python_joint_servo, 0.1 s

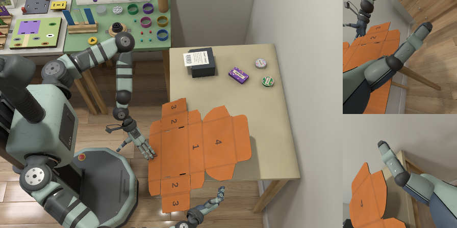R joints 82 44 59 62 -26 -29 30, 664 -191 885, 12 99 6, 88 -8 -47, 42, tips 98 35 41, 18 89 104, 3 90 105, -11 90 102. L joints 94 36 50 132 16 41 -75, 356 38 748, 4 -5 -100, -64 77 -6, 81, tips 103 -20 37, 23 -121 81, 4 -130 84, -15 -121 83. Torso joints 656. Base. Camera 576 -541 2155, -5 47 -88, 100 -1 -5
right.servo_j([1.433, 0.770, 1.037, 1.075, -0.447, -0.505, 0.522])
right.gripper.move(0.042)
right.move_thumb(0.098, 0.035, 0.041)
right.move_index(0.018, 0.089, 0.104)
right.move_middle(0.003, 0.090, 0.105)
right.move_ring(-0.011, 0.090, 0.102)
left.servo_j([1.643, 0.625, 0.871, 2.300, 0.273, 0.712, -1.301])
left.gripper.move(0.081)
left.move_thumb(0.103, -0.020, 0.037)
left.move_index(0.023, -0.121, 0.081)
left.move_middle(0.004, -0.130, 0.084)
left.move_ring(-0.015, -0.121, 0.083)
torso.move(0.656)
base.move(0.000, 0.000, 0.000)

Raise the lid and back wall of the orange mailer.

right.servo_j([1.404, 0.648, 1.053, 0.991, -0.451, -0.560, 0.528])
right.gripper.move(0.041)
right.move_index(0.018, 0.090, 0.104)
left.servo_j([1.645, 0.623, 0.871, 2.299, 0.276, 0.710, -1.296])
left.move_thumb(0.103, -0.020, 0.036)
left.move_index(0.023, -0.120, 0.081)
left.move_middle(0.004, -0.129, 0.085)
left.move_ring(-0.016, -0.125, 0.077)
